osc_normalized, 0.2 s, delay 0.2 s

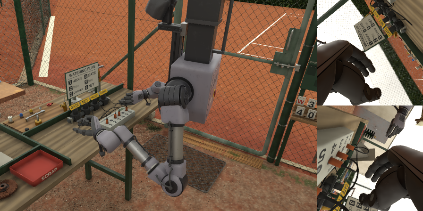R 486 -226 133, 96 21 -18, -20 98 10, 33, tips 15 23 124, 23 71 125, 5 71 125, -11 40 66, -27 37 59. L 485 240 207, 99 16 -5, -16 98 -8, 33, tips 15 -23 124, 23 -70 125, 5 -71 125, -11 -40 66, -27 -38 60. Base. Camera -186 1127 893, 27 -85 -46, -94 -33 7

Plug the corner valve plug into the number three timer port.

[0.033, -0.266, 0.081, -0.004, 0.098, 0.072, 0.31, 0.000, 0.000, 0.000, 0.000, 0.000, 0.000, 0.000, 0.000, 0.000, 0.000, 0.000, 0.000, 0.000, 0.000, 0.000, 0.000, 0.000, 0.000, 0.000, 0.000, 0.000, 0.33, 0.000, 0.000, 0.000, 0.000, 0.000, 0.000, 0.000, 0.000, 0.000, 0.000, 0.000, 0.000, 0.000, 0.000, 0.000, 0.000, 0.000, 0.000]
